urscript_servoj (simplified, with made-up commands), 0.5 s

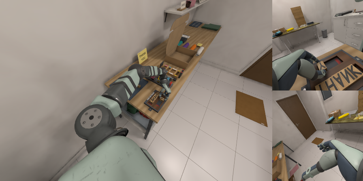R joints 158 69 69 141 73 13 68, 460 -227 384, 68 65 -33, 61 -75 -24, 81, tips 13 -10 103, 18 89 104, 3 90 105, -11 90 102. L joints 92 28 32 45 -17 -83 -67, 512 222 30, -55 -11 -83, -19 98 0, 14, tips 13 -21 104, 13 -58 105, 5 -38 53, -8 -36 47. Torso joints 693. Base. Head 49 51. Camera 103 57 620, 40 47 -78, 76 -65 0
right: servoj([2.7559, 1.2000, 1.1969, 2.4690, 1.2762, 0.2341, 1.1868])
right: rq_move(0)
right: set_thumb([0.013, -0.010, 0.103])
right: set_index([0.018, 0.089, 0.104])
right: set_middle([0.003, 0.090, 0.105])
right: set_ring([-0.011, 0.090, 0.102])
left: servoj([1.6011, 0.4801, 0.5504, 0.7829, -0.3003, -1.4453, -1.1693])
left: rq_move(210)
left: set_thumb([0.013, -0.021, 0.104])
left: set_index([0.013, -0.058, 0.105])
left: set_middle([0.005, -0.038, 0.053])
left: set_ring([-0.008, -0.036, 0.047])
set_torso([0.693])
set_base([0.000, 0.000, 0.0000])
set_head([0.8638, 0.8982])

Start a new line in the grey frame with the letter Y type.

left: servoj([1.5985, 0.4790, 0.5532, 0.7749, -0.2991, -1.4498, -1.1701])
left: rq_move(200)
left: set_thumb([0.013, -0.019, 0.104])
left: set_index([0.013, -0.061, 0.105])
left: set_ring([-0.008, -0.036, 0.046])
set_base([0.000, 0.000, 0.0001])
